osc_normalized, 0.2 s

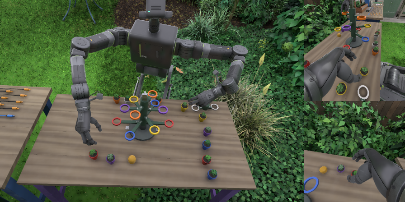R 734 -101 194, -1 42 -91, 100 1 0, 58, tips 15 10 124, 24 83 125, 6 84 125, -10 40 66, -21 39 59. L 313 339 154, -34 -43 -83, -78 63 -1, 58, tips 15 -10 124, 24 -83 125, 6 -83 125, -10 -41 66, -21 -39 60. Base. Camera 1155 214 998, -66 -11 -74, -24 97 7

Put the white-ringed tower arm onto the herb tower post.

[0.000, 0.000, 0.000, 0.000, 0.000, 0.000, -0.21, 0.000, 0.000, 0.000, 0.000, 0.000, 0.000, 0.000, 0.000, 0.000, 0.000, 0.000, 0.000, 0.000, 0.000, 0.000, -0.162, 0.191, -0.133, 0.011, -0.006, -0.160, -0.22, 0.000, 0.000, 0.000, 0.000, 0.000, 0.000, 0.000, 0.000, 0.000, 0.000, 0.000, 0.000, 0.000, 0.000, 0.000, 0.000, 0.000, 0.000]
